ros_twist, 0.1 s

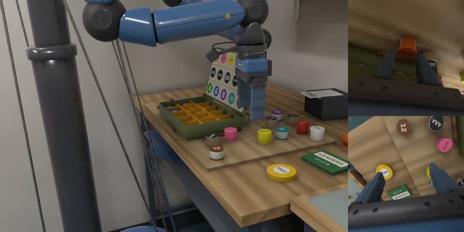R 315 -280 137, 0 0 -100, 22 97 0, 94. L 440 12 55, -40 -7 -91, 19 -98 0, 46. Base. Camera -80 -958 376, 27 91 -31, 95 -31 -6

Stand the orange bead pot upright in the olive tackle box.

right_twist: {linear: {x: 0.000, y: 0.000, z: 0.000}, angular: {x: 0.00, y: 0.00, z: 0.00}}
right_gripper: {position: 0.094}
left_twist: {linear: {x: 0.000, y: 0.000, z: 0.000}, angular: {x: 0.00, y: 0.00, z: 0.00}}
left_gripper: {position: 0.006}
cmd_vel: {linear: {x: 0.000, y: 0.000}, angular: {z: 0.00}}
